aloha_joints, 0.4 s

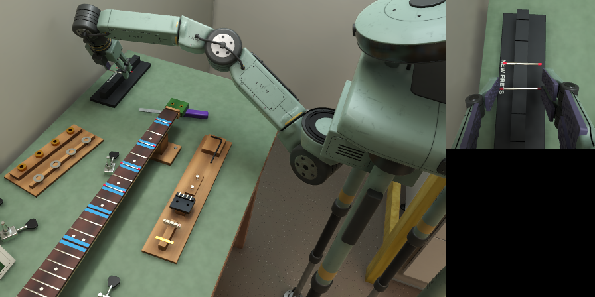R joints 22 119 -124 47 -75 93 100, 904 -136 979, 5 -48 -88, -99 -10 0, 57. Torso joints 608. Base. Camera 235 775 1750, 21 -67 -71, -92 -38 9
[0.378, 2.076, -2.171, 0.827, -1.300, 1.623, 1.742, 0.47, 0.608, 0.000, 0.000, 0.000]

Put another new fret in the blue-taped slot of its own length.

[0.614, 2.126, -1.701, 1.178, -1.504, 1.660, 1.521, 0.46, 0.608, 0.000, 0.000, 0.000]
